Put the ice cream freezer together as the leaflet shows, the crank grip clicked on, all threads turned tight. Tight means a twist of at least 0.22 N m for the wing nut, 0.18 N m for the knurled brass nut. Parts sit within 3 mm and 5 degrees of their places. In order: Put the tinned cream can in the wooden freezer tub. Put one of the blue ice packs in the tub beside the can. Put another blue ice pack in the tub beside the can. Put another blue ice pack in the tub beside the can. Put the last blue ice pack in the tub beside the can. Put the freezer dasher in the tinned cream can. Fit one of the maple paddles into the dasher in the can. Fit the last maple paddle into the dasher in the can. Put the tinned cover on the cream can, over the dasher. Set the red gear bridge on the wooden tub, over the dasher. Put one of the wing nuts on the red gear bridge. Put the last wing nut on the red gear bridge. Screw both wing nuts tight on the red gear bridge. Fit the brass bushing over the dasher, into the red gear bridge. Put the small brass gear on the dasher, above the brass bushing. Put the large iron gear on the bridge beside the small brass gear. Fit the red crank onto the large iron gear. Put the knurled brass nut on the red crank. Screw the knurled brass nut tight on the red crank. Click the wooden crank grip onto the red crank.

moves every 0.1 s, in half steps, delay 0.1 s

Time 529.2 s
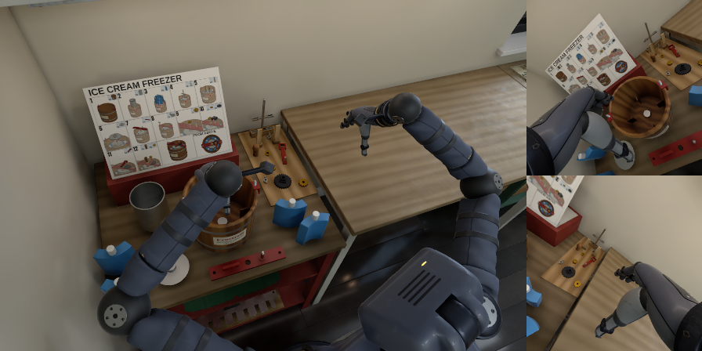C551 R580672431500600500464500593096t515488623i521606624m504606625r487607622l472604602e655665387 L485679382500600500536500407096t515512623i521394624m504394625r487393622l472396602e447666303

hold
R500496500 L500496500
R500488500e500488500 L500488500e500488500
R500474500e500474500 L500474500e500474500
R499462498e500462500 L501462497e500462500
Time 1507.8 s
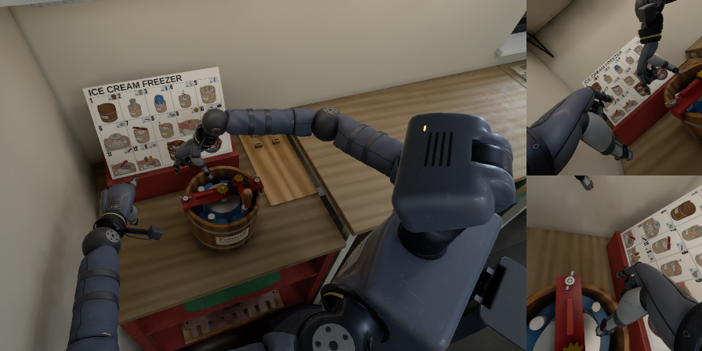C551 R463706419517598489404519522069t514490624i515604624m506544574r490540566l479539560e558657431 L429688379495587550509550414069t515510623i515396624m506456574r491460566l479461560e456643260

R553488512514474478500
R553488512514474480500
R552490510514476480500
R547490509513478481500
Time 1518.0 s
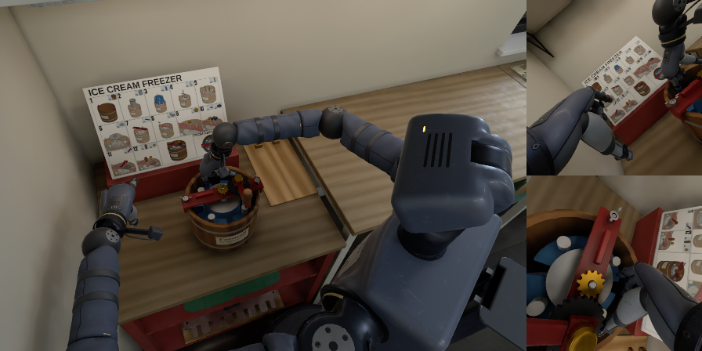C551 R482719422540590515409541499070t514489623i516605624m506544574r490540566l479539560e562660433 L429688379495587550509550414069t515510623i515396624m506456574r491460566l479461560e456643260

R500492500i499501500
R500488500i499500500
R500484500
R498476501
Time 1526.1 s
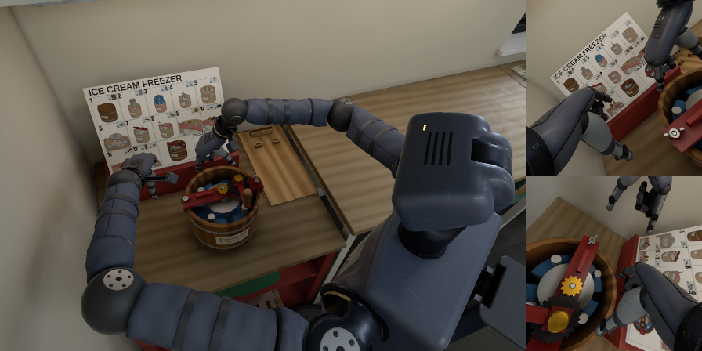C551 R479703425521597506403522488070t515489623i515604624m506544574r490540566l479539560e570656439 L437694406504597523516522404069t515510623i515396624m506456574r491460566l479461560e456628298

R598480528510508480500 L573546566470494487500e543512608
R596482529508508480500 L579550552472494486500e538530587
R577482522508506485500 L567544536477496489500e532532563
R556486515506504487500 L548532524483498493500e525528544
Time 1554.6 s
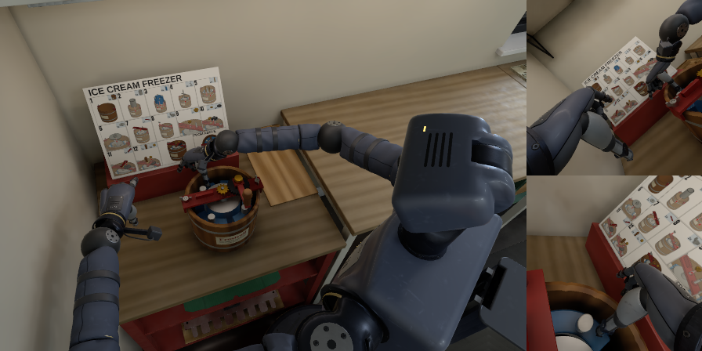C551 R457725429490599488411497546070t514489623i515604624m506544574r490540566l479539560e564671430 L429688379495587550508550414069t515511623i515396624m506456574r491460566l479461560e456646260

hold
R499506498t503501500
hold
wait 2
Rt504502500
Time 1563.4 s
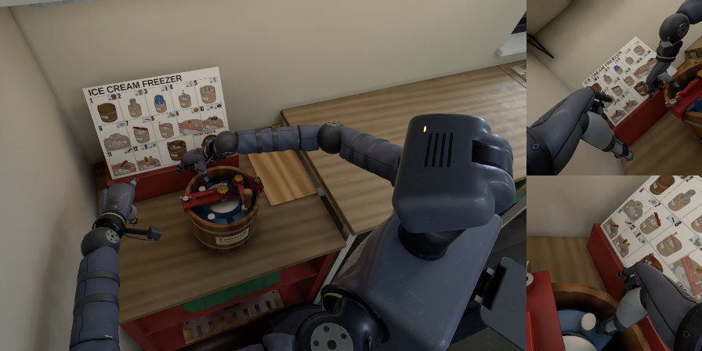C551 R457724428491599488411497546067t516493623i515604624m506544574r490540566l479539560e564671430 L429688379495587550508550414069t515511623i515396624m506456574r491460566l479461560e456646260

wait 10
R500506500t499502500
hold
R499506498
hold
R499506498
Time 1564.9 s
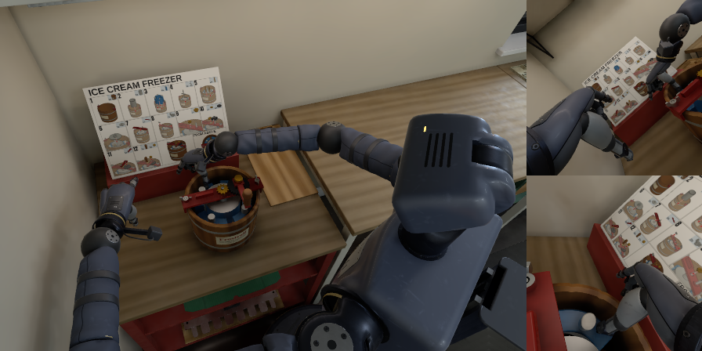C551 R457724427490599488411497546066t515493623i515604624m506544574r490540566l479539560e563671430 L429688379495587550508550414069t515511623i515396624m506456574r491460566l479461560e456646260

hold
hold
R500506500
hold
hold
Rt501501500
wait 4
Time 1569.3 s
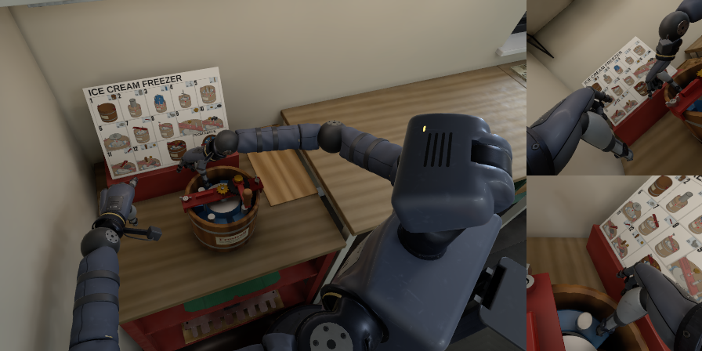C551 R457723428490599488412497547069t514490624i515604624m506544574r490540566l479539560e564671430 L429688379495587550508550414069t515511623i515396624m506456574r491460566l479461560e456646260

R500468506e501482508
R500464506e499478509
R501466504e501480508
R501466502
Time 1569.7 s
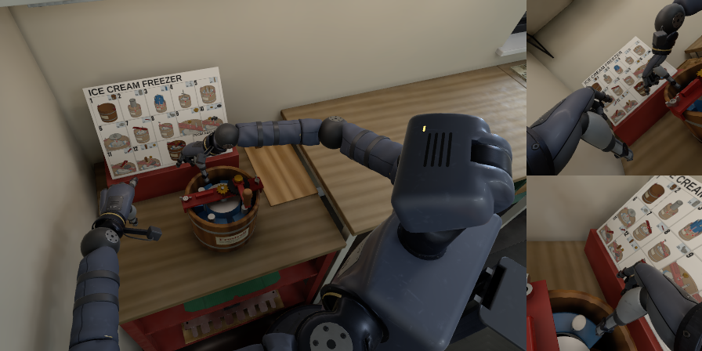C551 R457717429490599488412497547069t515490624i515604624m506544574r490540566l479539560e564667432 L429688379495587550508550414069t515511623i515396624m506456574r491460566l479461560e456646260

R501466502
R501466502
R500468500
R500480500
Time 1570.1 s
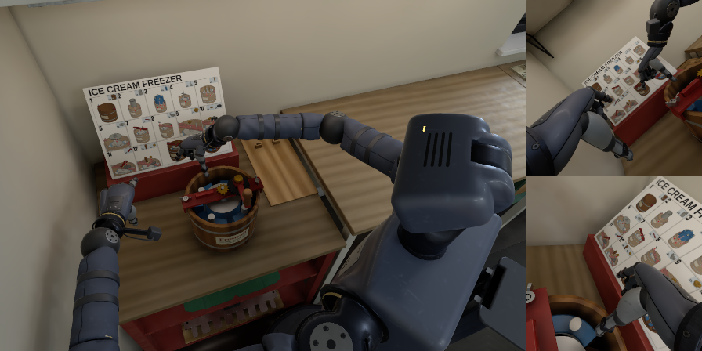C551 R457710429490599488412497547069t515490624i515604624m506544574r490540566l479539560e564664433 L429688379495587550508550414069t515511623i515396624m506456574r491460566l479461560e456646260

hold
hold
hold
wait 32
R518494496501492491500
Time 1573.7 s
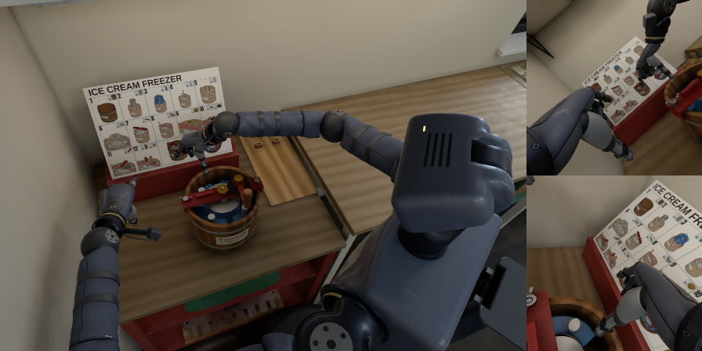C551 R457707429490599488412497547069t515490624i515604624m506544574r490540566l479539560e564663433 L429688379495587550508550414069t515511623i515396624m506456574r491460566l479461560e456646260

R534488495504482482500
R543484496507476477500
R545486495506476475500
R544484494506476475500
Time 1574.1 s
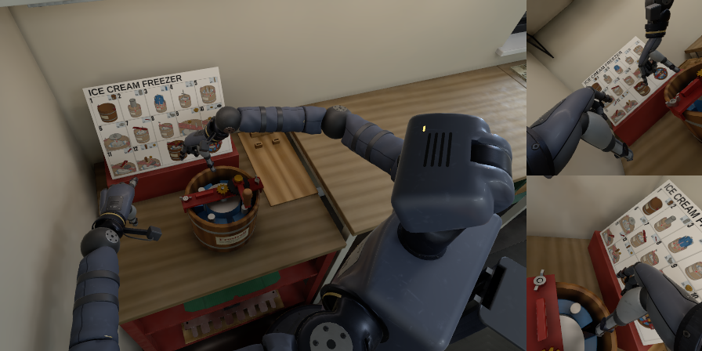C551 R465705428505599491406508535069t515490624i515604624m506544574r490540566l479539560e565659435 L429688379495587550508550414069t515511623i515396624m506456574r491460566l479461560e456646260

R542486494506474475500
R542486494507474477500
R542488492509474476500
R544486492509474478500
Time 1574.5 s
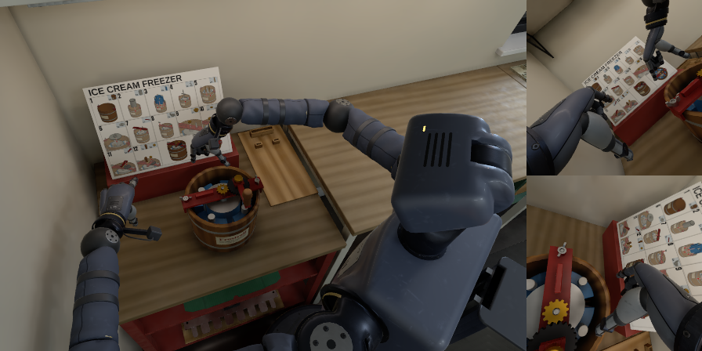C551 R474702428521598497404521519069t515490624i515604624m506544574r490540566l479539560e566656436 L429688379495587550508550414069t515511623i515396624m506456574r491460566l479461560e456646260

R542486492509474478500e499474504
R540488495510476480500
R534490495509478482500
R522494497504488488500
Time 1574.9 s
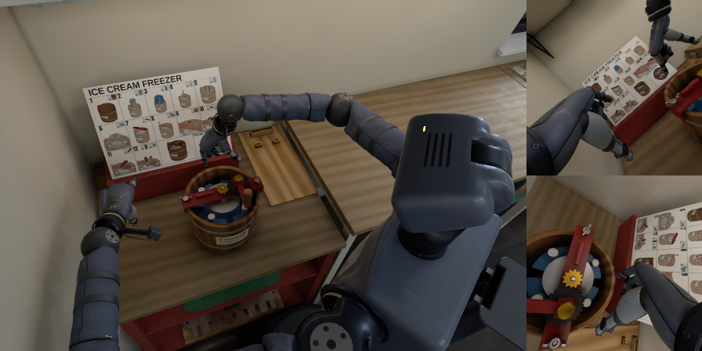C551 R483699426536593510407536503069t515490624i515604624m506544574r490540566l479539560e566651437 L429688379495587550508550414069t515511623i515396624m506456574r491460566l479461560e456646260

R508498497503496495500
R500500500
hold
hold
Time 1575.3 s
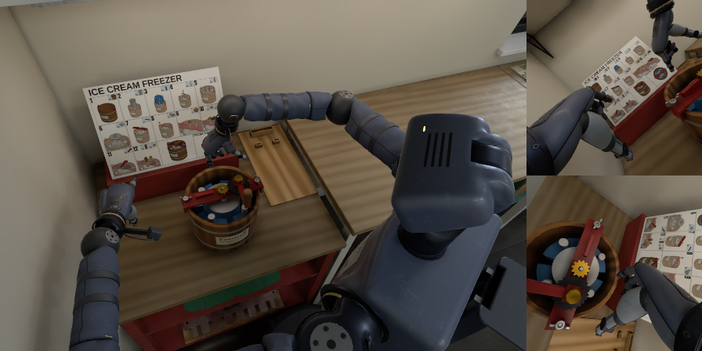C551 R486698426540590515409541499069t515490624i515604624m506544574r490540566l479539560e566650437 L429688379495587550508550414069t515511623i515396624m506456574r491460566l479461560e456646260

hold
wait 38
R504500501 L502500506499500498500
R526498508 L507504527492498496500
R552498516 L513510557484498495500
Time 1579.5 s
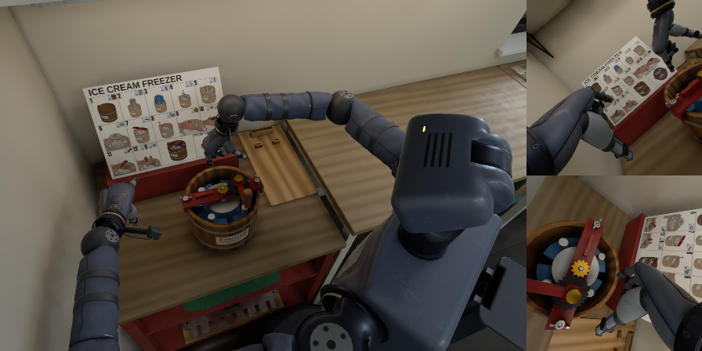C551 R487698426540590515409541499069t515490624i515604624m506544574r490540566l479539560e566650438 L429688380496587549509549413069t515511623i515396624m506456574r491460566l479461560e456646260

R579496526 L519512587476498491500
R591496533 L523516604471496489500
R579496528 L528518609469496489500e506450644
R559498518 L536524602467496490500
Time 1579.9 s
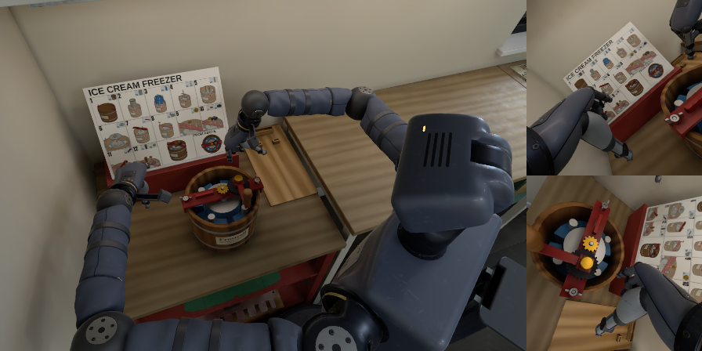C551 R503697432540591515408540499069t515490624i515604624m506544574r490540566l479539560e581650444 L434692398502595532513532406069t515511623i515396624m506456574r491460566l479461560e454637281

R530498507 L547534590466494488500
L560542579468494487500
L570548565470494487500
L576552550470494487500e545508595
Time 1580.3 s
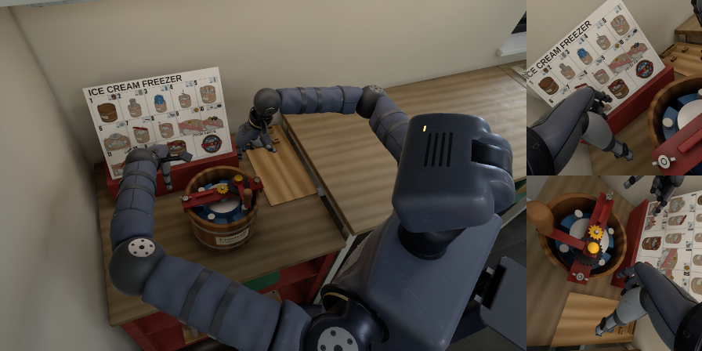C551 R509697433540591515408540499069t515490624i515604624m506544574r490540566l479539560e589651447 L445700416510599508518506402069t515511623i515396624m506456574r491460566l479461560e459633310

L567544536476494491500e540506575
L549530526484496495500e532506552
L525516513492498496500
hold
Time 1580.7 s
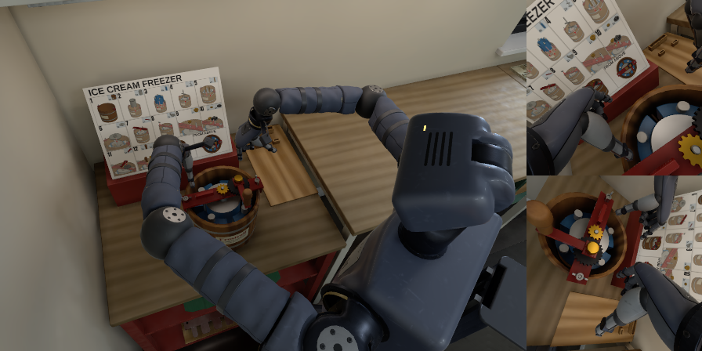C551 R509697433540591514409541499069t515490624i515604624m506544574r490540566l479539560e588651447 L459709423517598492522489403069t515511623i515396624m506456574r491460566l479461560e469635328

hold
hold
hold
hold
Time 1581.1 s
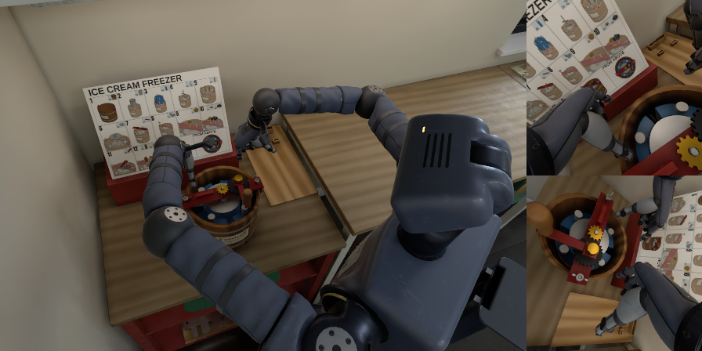C551 R509697433540590515409541499069t515490624i515604624m506544574r490540566l479539560e588651447 L458709423517598493522489403069t515511623i515396624m506456574r491460566l479461560e469635328

hold
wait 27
L500502500
L502516499
L502532499497500499500
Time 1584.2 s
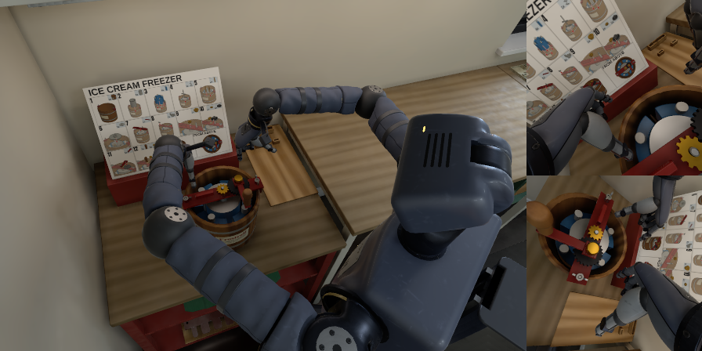C551 R509697433540590515409541499069t515490624i515604624m506544574r490540566l479539560e588651447 L458709423517598493522489403069t515511623i515396624m506456574r491460566l479461560e469635328

L501540497
L500538500500500500500
L500538500
L500538500
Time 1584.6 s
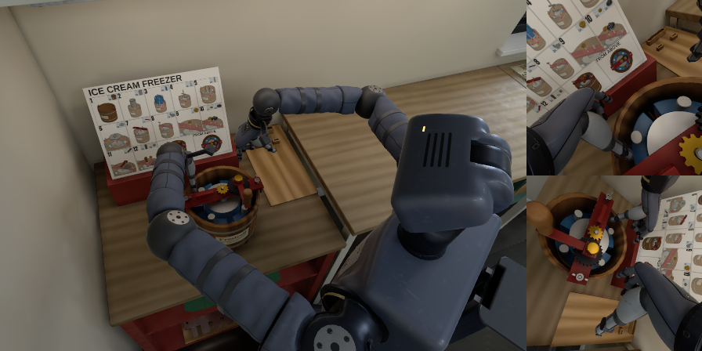C551 R509697433540590515409541499069t515490624i515604624m506544574r490540566l479539560e588651447 L459717423518598492522488403069t515511623i515396624m506456574r491460566l479461560e469640329

L502536499
L503530501
L501522502
L501518502
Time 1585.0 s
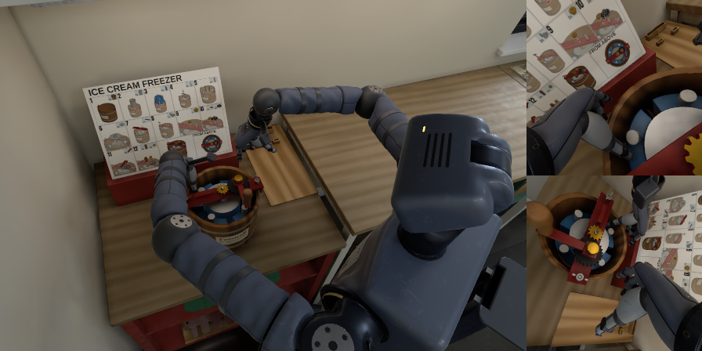C551 R509697433540590515409541499069t515490624i515604624m506544574r490540566l479539560e588651447 L459725423518598492522488403069t515511623i515396624m506456574r491460566l479461560e470646330

L500512500
L500508500
L500508500e504500505
L502508499
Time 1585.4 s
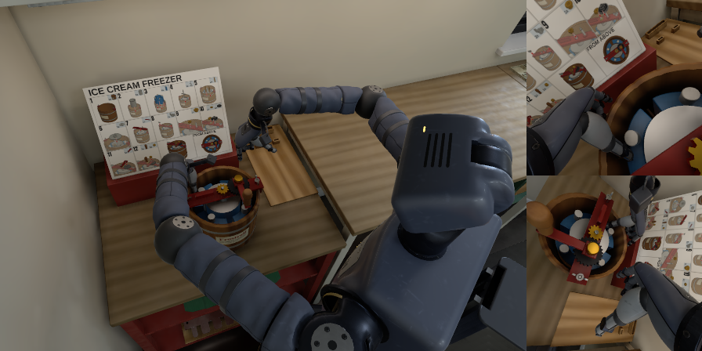C551 R509697433540590515409541499069t515490624i515604624m506544574r490540566l479539560e588651447 L459727423518598492522488403070t515512623i515396624m506456574r491460566l479461560e471648331

L501508497
L499508498t500498501
R500500500 Lt500497501
L502508499
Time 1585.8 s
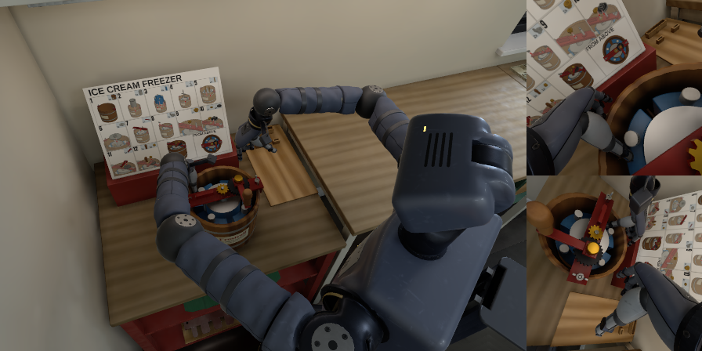C551 R509697433540590515409541499069t515490624i515604624m506544574r490540566l479539560e588651447 L459727423518598492522488403071t515512623i515396624m506456574r491460566l479461560e471648331

hold
L502508499t500496501
hold
hold
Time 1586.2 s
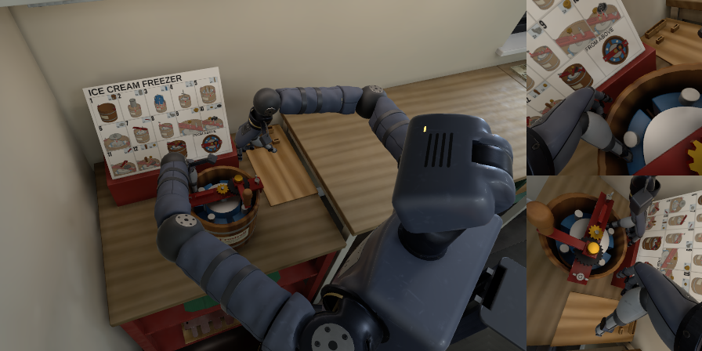C551 R509697433540590515409541499069t515490624i515604624m506544574r490540566l479539560e588651447 L459727423517598491522488403071t514512623i515396624m506456574r491460566l479461560e472648332

Lt501495502
hold
hold
L502508499
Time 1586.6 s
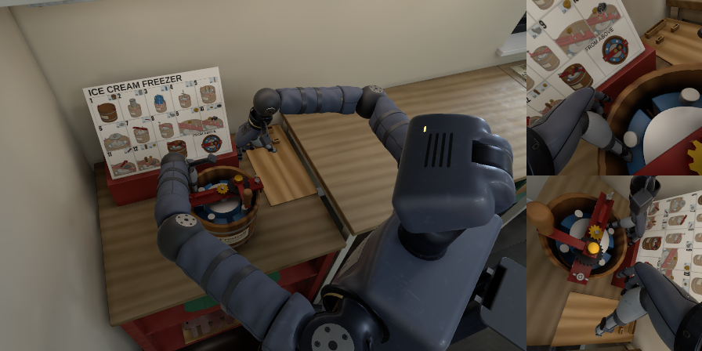C551 R509697433540590515409541499069t515490624i515604624m506544574r490540566l479539560e588651447 L459727423518598491522488403070t514512623i515396624m506456574r491460566l479461560e472648332

Lt502494502
L503508501
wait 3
Lt503493502
L503506501
hold
hold
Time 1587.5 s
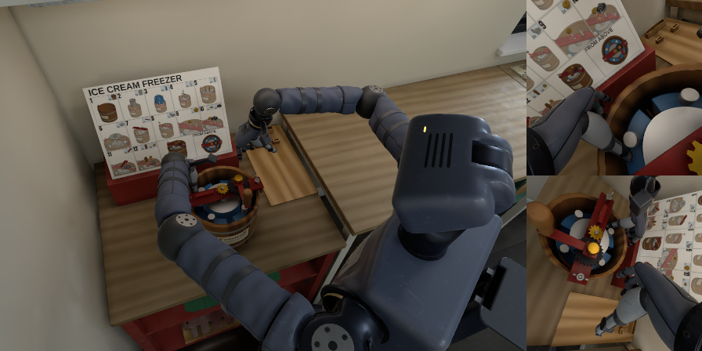C551 R509697433540590515409541499069t515490624i515604624m506544574r490540566l479539560e588651447 L459727423517598491521488403070t514512623i515396624m506456574r491460566l479461560e472648332

L503506503
Lt504492502
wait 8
Lt502493502
Lt502494501
Lt502495501
Lt502496500
hold
hold
Lt501496501
hold
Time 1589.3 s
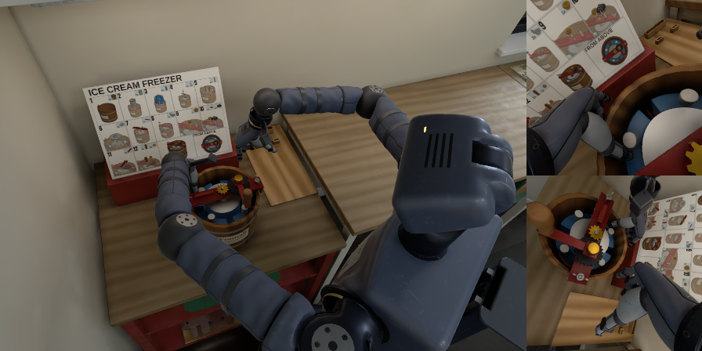C551 R509697433540590515409541499069t515490624i515604624m506544574r490540566l479539560e588651447 L460727424517598491522488403069t516510623i515396624m506456574r491460566l479461560e472648332

hold
hold
hold
Lt501495501
Lt500496501
Lt500496501
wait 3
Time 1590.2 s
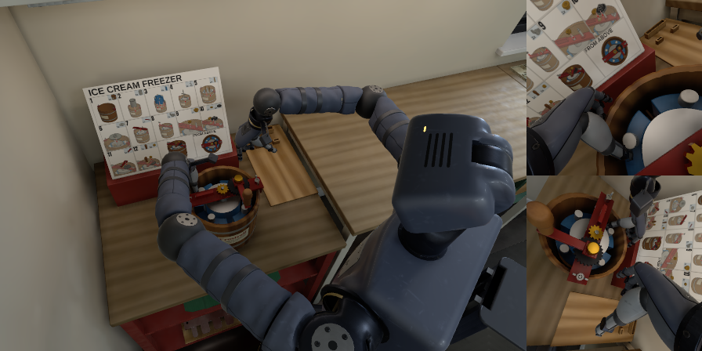C551 R509697433540590515409541499069t515490624i515604624m506544574r490540566l479539560e588651447 L460727424518598491522488403069t516510623i515396624m506456574r491460566l479461560e472648332

hold
Lt500496501
hold
L500508500
hold
L503508501t499496501
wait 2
L503508501
Lt500495501
hold
